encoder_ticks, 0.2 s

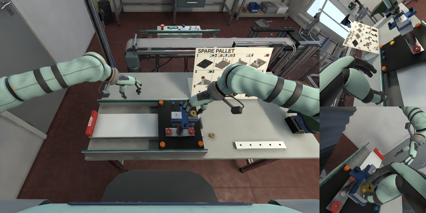R joints 47 61 -54 118 107 -67 -11, 367 -132 250, 0 -2 -100, 6 100 -2, 16, tips 12 25 104, 21 54 105, 6 54 105. L joints 57 56 -62 105 92 -58 13, 461 120 250, 0 0 -100, -50 87 0, 46, tips 13 -10 105, 20 -68 106, 5 -69 105. Torso joints 377. Base. Head 0 54. Camera 76 0 718, 57 0 -82, 0 -100 0
2587,2745,1430,3389,3265,1282,1924,16,12,25,104,21,54,105,6,54,105,2691,2689,1348,3246,3094,1391,2192,46,13,-10,105,20,-68,106,5,-69,105,377,0,0,2048,2049,2666

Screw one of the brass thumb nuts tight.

2548,2771,1430,3501,2965,1321,2372,2,15,43,98,19,44,103,5,45,101,2692,2689,1348,3245,3095,1390,2192,46,13,-10,105,20,-69,106,5,-69,105,377,0,0,2048,2049,2666
